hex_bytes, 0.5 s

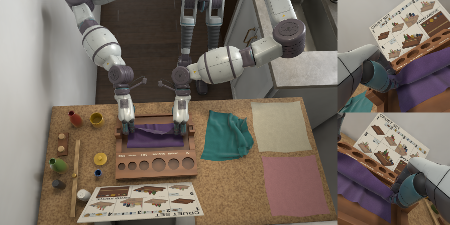R -137 1144 421, 3 92 -39, 6 -39 -92, 0, tips 17 46 153, 30 58 153, 6 62 154. L 81 1146 419, 2 92 -39, -5 39 92, 0, tips 19 -50 154, 31 -64 155, 5 -62 154. Base. Camera 1214, 3 91 41, 100 -3 0

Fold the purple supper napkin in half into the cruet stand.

80069C84D6E681D7F0FFF8008008008008008008008008007FD92683A9017FB814FFF800800800800800800800800800800800800
